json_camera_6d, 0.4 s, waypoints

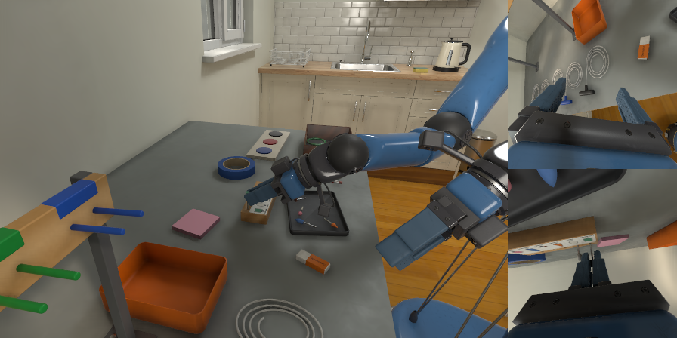R -2 61 666, -81 40 43, -25 43 -87, 9. L 184 111 389, -74 64 19, 48 31 82, 94. Camera 409, 0 -90 -44
{"right": {"position": [-0.002, 0.061, 0.666], "rotation": [0.534, 0.810, 0.244, -0.251, 0.427, -0.869], "gripper": 0.009}, "left": {"position": [0.184, 0.111, 0.389], "rotation": [-0.466, -0.699, 0.542, 0.482, 0.313, 0.818], "gripper": 0.094}}

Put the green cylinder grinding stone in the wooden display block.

{"right": {"position": [-0.002, 0.064, 0.668], "rotation": [0.534, 0.809, 0.244, -0.250, 0.427, -0.869], "gripper": 0.009}, "left": {"position": [0.184, 0.111, 0.389], "rotation": [-0.469, -0.695, 0.545, 0.488, 0.310, 0.816], "gripper": 0.094}}
